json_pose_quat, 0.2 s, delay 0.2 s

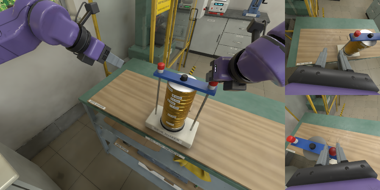R 486 -149 1200, 71 4 -71, 7 -100 1, 25. L 508 174 1214, 58 -41 -71, -58 -82 0, 36. Base. Camera 131 14 1434, 71 12 -69, 17 -99 0
{"right": {"position": [0.486, -0.149, 1.200], "rotation": [0.010, -0.924, -0.031, -0.382], "gripper": 0.025}, "left": {"position": [0.508, 0.174, 1.214], "rotation": [0.115, 0.881, -0.279, 0.364], "gripper": 0.036}, "base": [0.000, 0.000, 0.000]}

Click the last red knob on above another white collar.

{"right": {"position": [0.486, -0.148, 1.189], "rotation": [0.010, -0.924, -0.031, -0.381], "gripper": 0.000}}
